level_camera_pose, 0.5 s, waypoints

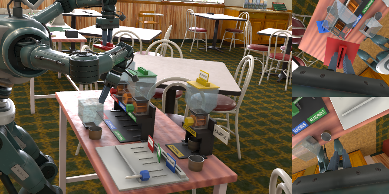R -135 466 1336, -35 94 -5, 15 1 -99, 13. L -165 316 1744, 0 100 0, -70 0 -72, 18. Base. Camera 667, 3 31 95, 100 -8 0
R466617584465594495515501401013 L459579686500600500430500428018 B500500500

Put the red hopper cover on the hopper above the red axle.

R481628559464593495515500401013 L478580674500600500409500458009
